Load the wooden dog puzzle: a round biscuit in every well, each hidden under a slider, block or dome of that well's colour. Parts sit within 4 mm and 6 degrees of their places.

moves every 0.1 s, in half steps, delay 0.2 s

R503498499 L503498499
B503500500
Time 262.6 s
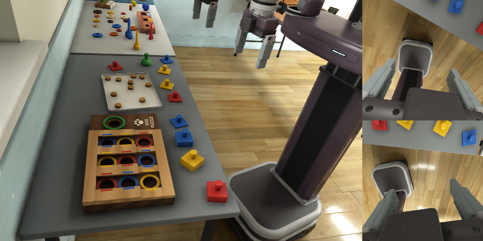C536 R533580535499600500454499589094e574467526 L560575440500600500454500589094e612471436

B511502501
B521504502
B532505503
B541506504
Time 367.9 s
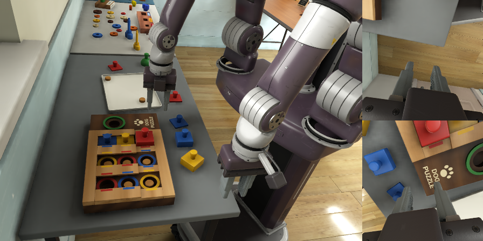C536 R497621436499600499400499496040e529505451 L545618351500600500598500520033e577502370

R510520609502512501500
R511520610502510501500
R512518608503510499500
R511518607503510499500
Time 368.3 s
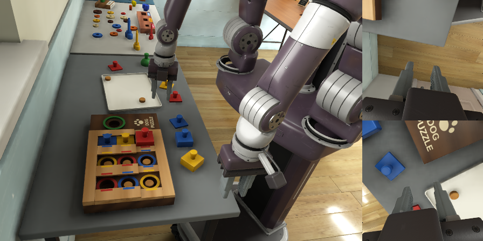C536 R498626460499600499400499504040e527505463 L545618351500600500598500520033e577502370

R510520609503510499500
R511520610503512499500
R512518608502512501500
R511518607502510501500
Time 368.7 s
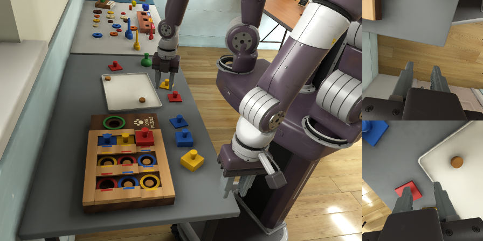C536 R500630483500600499401500512040e524507476 L545618351500600500598500520033e577502370

R511514598504510500500
R509510586504508500500
R506506559503506499500
R506504531
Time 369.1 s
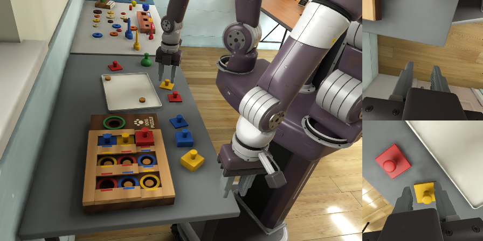C536 R503634505499600499402500520040e524511490 L545618351500600500598500520033e577502370

R502500513
hold
hold
hold
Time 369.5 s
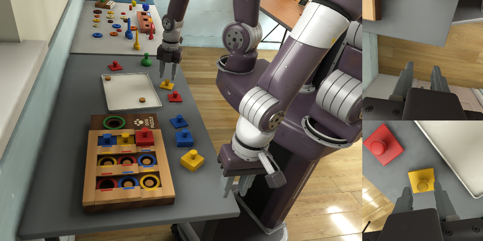C536 R503634511500600500402500522040e524513496 L545618351500600500598500520033e577502370

hold
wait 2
R501500498
hold
R503498499
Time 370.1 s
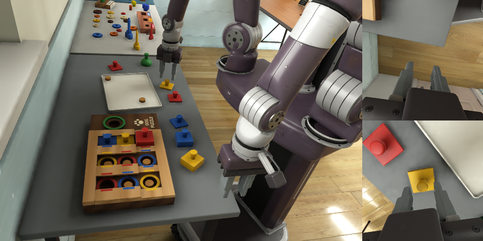C536 R503634511500600500402500522040e524513495 L545618351500600500598500520033e577502370

hold
R501500498
R501508498
R501516498
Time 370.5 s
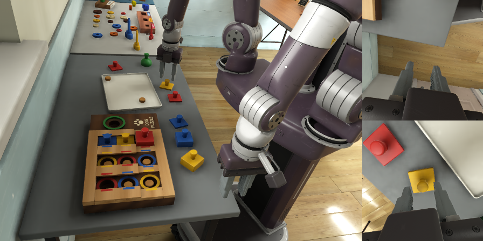C536 R503634511500600500402500522040e524513495 L545618351500600500598500520033e577502370

R501522498
R501524498
R503516499
R503506499
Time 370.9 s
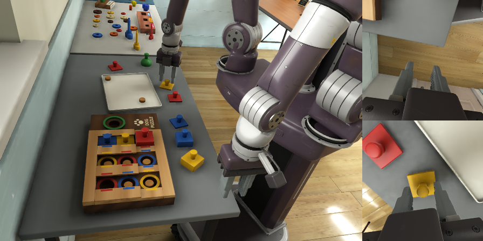C536 R503639510500600500402500522040e522515497 L545618351500600500598500520033e577502370

L503500499
hold
R501500498500500500470
hold
hold
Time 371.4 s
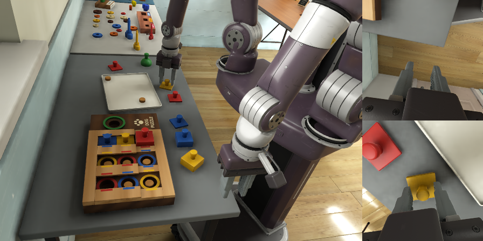C536 R503640510500600500402500522040e521517498 L545618351500600500598500520033e577502370

R502498501
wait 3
R501496498
R501490498
R503478499
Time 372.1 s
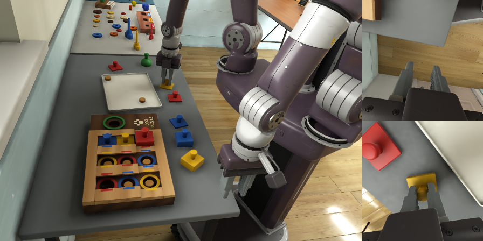C536 R503641511500600500402500522019e521517498 L545618351500600500598500520033e577502370

R503466499
R502450497
R500436488
R498428471500498500500
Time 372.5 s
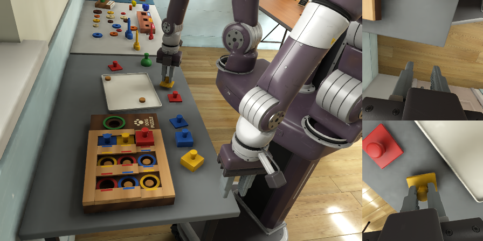C536 R503636510500600500402500522019e523514496 L545618351500600500598500520033e577502370

R498430451500494500500
R497438425500492500500
R494448405500490500500
R493464395501488498500
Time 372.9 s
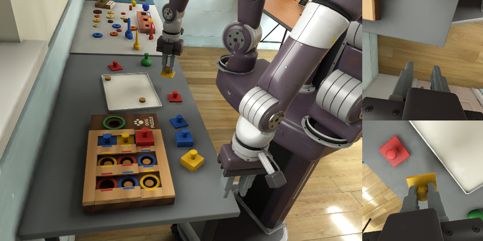C536 R503622504499600501402499520019e531504486 L545618351500600500598500520033e577502370

R493480390498488499500e509482452 Le502500501
R492492388498490499500
R492498388498490499500
R495500387497488501500
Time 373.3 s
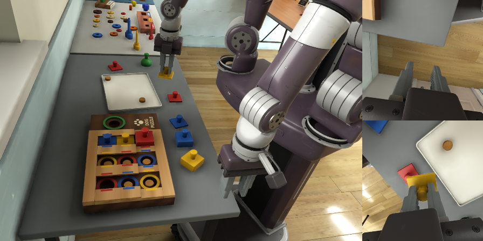C536 R501614483500600503401499512019e537498473 L545618351500600500598500520033e577502370

R492500388499488502500
R492500388500488500500
R492500388498488499500
R492500388497488501500
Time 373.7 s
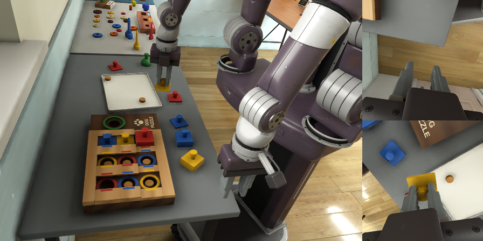C536 R499614458499600504400499504019e536498464 L545618351500600500598500520033e577502370

R492500388497488501500
R493500386500488500500
R493500386500490500500
R492500388498490499500
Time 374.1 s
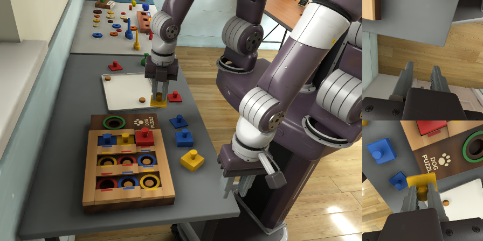C536 R497614434499600505400499495019e533501452 L545618351500600500598500520033e577502370

R494502389498488499500
R494510393500488500500
R493524399499490502500
R495546416497492501500
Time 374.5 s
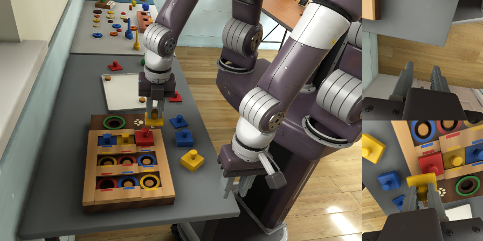C536 R495614410499600506401500487019e529506439 L545618351500600500598500520033e577502370

R497560436497494501500
R500552463499496502500
R500534484
R501516494498498499500
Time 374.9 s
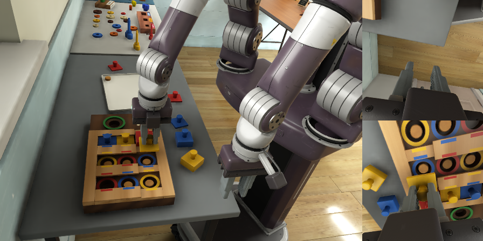C536 R493622391498600506402499481019e525516425 L545618351500600500598500520033e577502370

hold
hold
R501498503
hold
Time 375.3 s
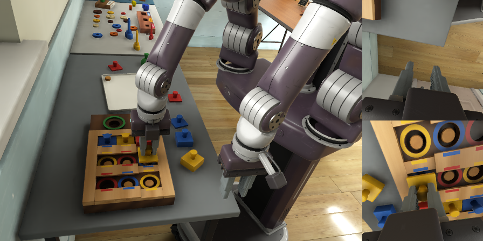C536 R493627389498600506402500480019e524520423 L545618351500600500598500520033e577502370

hold
R501498503
hold
R501498503
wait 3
R502502501
R501506498
R498508499
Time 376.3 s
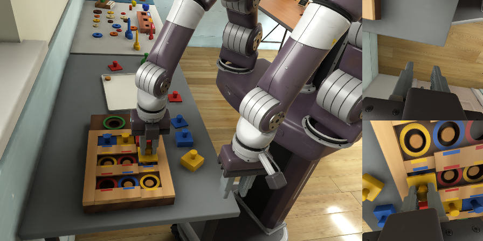C536 R493627389498600506402500480019e524520423 L545618351500600500598500520033e577502370

R498508499
R501510498
R501508498497500501500
R500506500494500499500
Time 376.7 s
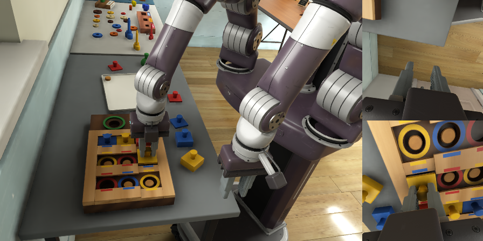C536 R493629389498600506402500480019e523521422 L545618351500600500598500520033e577502370

R501506503489500499500
R502506504491500500500
R502504504494500499500
R496500502
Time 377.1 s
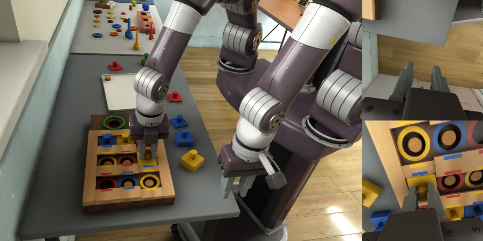C536 R493631389499600502402499479019e522521423 L545618351500600500598500520033e577502370

R493498501
R496498500
hold
hold
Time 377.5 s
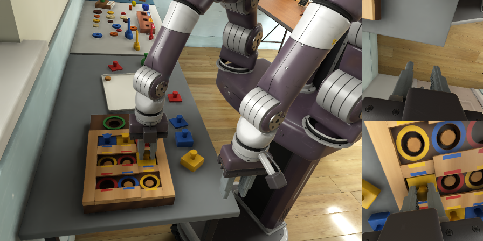C536 R492632389500600499402499479019e522522423 L545618351500600500598500520033e577502370

R496498500 Le507508504
R485498498
R465498494
R441498490
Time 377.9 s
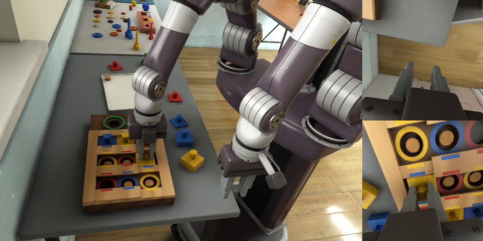C536 R491632388499600499402499479019e521522424 L545618351500600500598500520033e578502370

R421498485
R414498481
R426498485
R446498490
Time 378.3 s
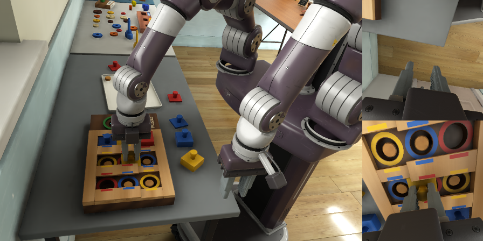C536 R479631386500600499402500479019e515528423 L545618351500600500598500520033e578503370

R471498495
R488498498499500502513
hold
R500498500
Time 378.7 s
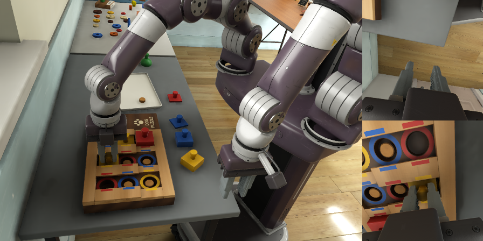C536 R467631384500600499402500479019e509534422 L545618351500600500598500520033e578503370

hold
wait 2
R502492501
R502484501
R501468503
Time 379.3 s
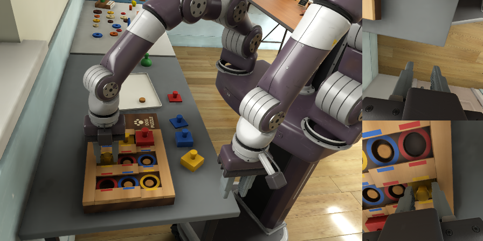C536 R466631383499600499402499479032e509535422 L545618351500600500598500520033e578503370

R501454507500502500500
R498454524500506500500
R495464545498510499507
R491480573497514501500
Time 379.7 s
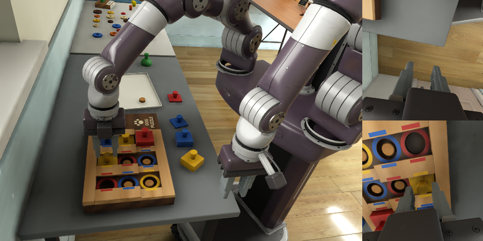C536 R466625384499600499402499480032e510531423 L545618351500600500598500520033e578503370

R486492593497520501500
R485498604497522501500
R484498608497524501500
R484498608497524501500
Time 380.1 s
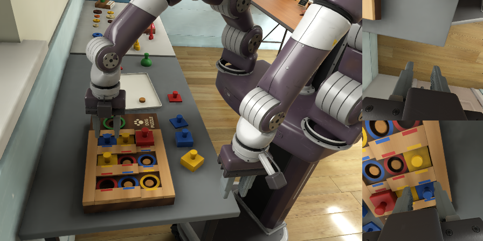C536 R464620398498600497400498491039e510523433 L545618351500600500598500520033e578503370

R484498608499524502500
R485498607499524502500
R485498607499524502500
R484500608497524501500
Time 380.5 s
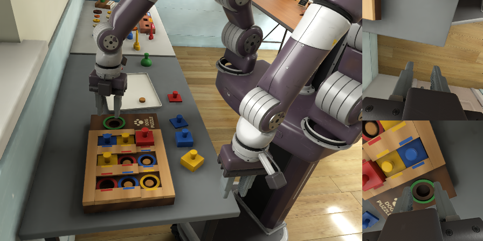C536 R460620422497600495400497509039e509517446 L545618351500600500598500520033e578503370

R483498607497522501500
R483498607499522502500
R484500608499524502500
R484500608499524502500
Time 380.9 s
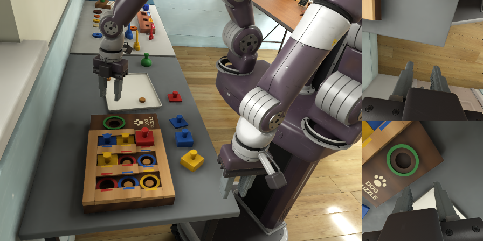C536 R457620445495600492403497526039e508515459 L545618351500600500598500520033e578503370

R483498607499524502500
R483500607499524502500
R484502608497524501500
R484508608497524501500
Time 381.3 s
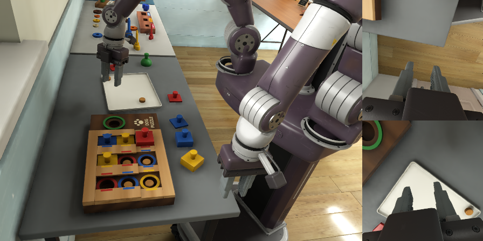C536 R453620468493599491410497543039e507515471 L545618351500600500598500520033e578503370

R483514607499524502500
R483520607499524502500
R484524608499524502500
R484528608499524502500
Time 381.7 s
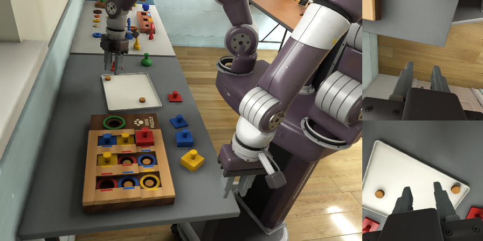C536 R450622492491599490419498558039e505519484 L545618351500600500598500520033e578503370

R482528609499524502500
R482528609499524502500
R485526607499522502500
R486520598498522503500
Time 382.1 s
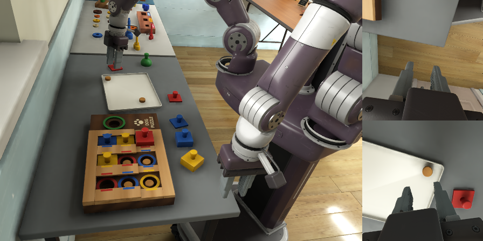C536 R446628516489599490430499572039e501529497 L545618351500600500598500520033e578503370

R487514584498520503500
R491510557501512503500
R497504530502506501500
R499500511
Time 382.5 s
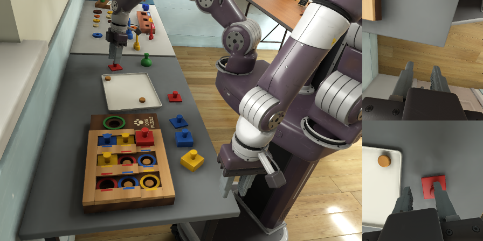C536 R443633537486598489443501582039e500541509 L545618351500600500598500520033e578503370

R501498503
hold
hold
hold
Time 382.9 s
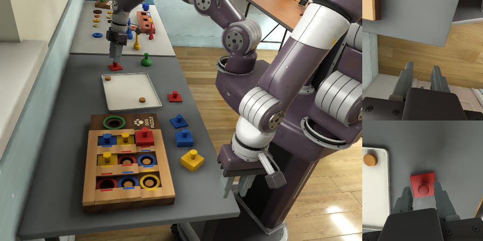C536 R442634541486598490445500583039e500544511 L545618351500600500598500520033e578503370

hold
R501496498
R502496497
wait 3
R503508499
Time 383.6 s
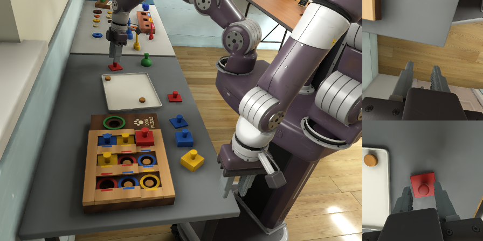C536 R442634540485598490445500583039e500543511 L545618351500600500598500520033e578503370

R502518501
R502522501
R503522499
R504516498
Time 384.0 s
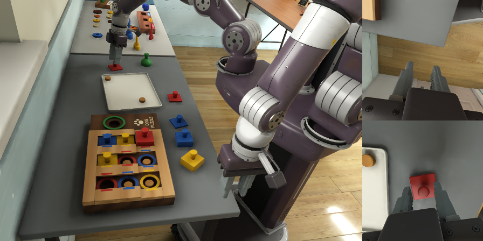C536 R442637541486598490445500583039e499545512 L545618351500600500598500520033e578503370

R503506499
hold
hold
R503498499500500500470
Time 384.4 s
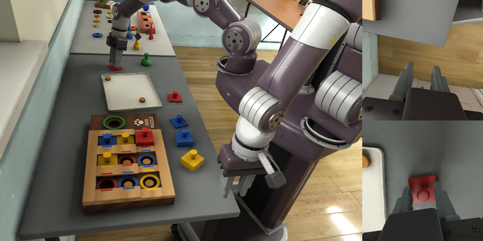C536 R442640541486598490445500583039e499547512 L545618351500600500598500520033e578503370

hold
hold
hold
hold
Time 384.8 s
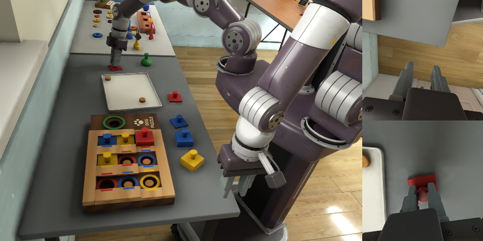C536 R442640541486598490445500583019e499547512 L545618351500600500598500520033e578503370

hold
R502494501
R502488501
R501468498
R503448495
R508428486500498500500
R510416474500494500500
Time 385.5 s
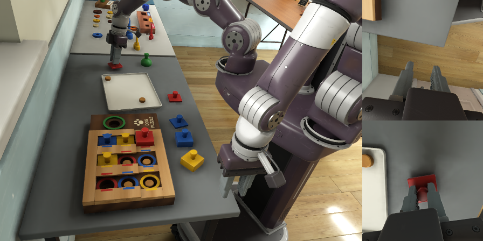C536 R442636541485598490445500583019e499545512 L545618351500600500598500520033e578503370

R519416451500488500500
R527426428501484498500
R532446410501480498500
R537466399499476497500
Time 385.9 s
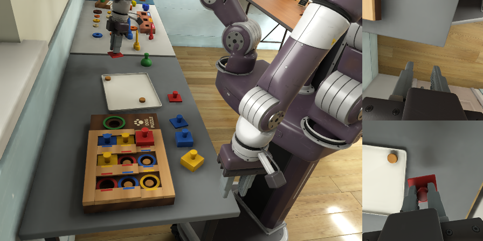C536 R445619533485598490440499580019e503531506 L545618351500600500598500520033e578503370

R540482394499476497500
R541492392498476499500
R541496392500476500500
R541498392501474498500
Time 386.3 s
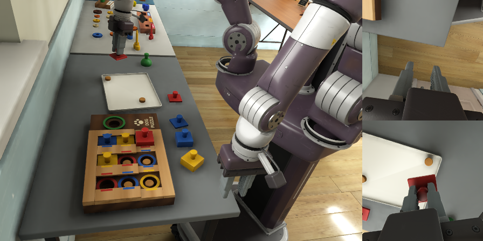C536 R452613511488599489428499569019e509518494 L545618351500600500598500520033e578503370

R541498392501474498500
R540498394498476499500
R540498394498476499500
R538498393501476498500
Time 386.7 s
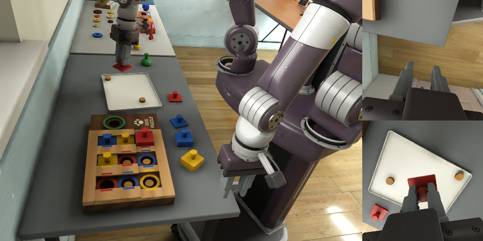C536 R460613488490599489416498554019e514510482 L545618351500600500598500520033e578503370

R539498391501476498500
R541498392498474499500
R540498394498474499500
R540498394498476499500
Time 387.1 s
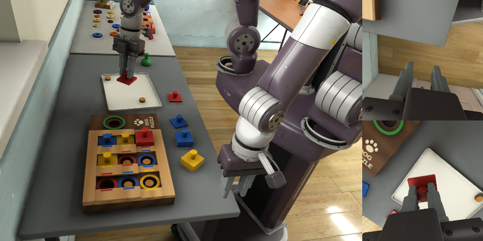C536 R468613464493599489408498539019e519507471 L545618351500600500598500520033e578503370

R538498393500476500500
R540500394501476498500
R540498394499474497500
R538498393498474499500
